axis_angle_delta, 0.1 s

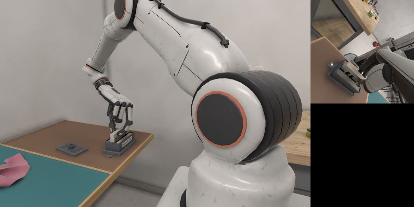R 510 -289 904, -3 28 -96, -100 -9 1, 12, tips 21 50 177, 33 83 178, 9 83 178, -15 61 79, -31 60 72. Base. Camera 73 283 1190, 41 -88 -23, -91 -42 0

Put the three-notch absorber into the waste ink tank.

position: 0.0 -0.1 -0.4; rotation: 0.95 -0.30 0.02 0.8; gripper: 0.0; thumb: 0.3 1.3 -0.4; index: -0.1 -0.7 -0.2; middle: 0.0 -0.5 -0.2; ring: 0.0 0.1 0.0; little: 0.1 0.0 0.0
base: 0.0 0.0 0.0
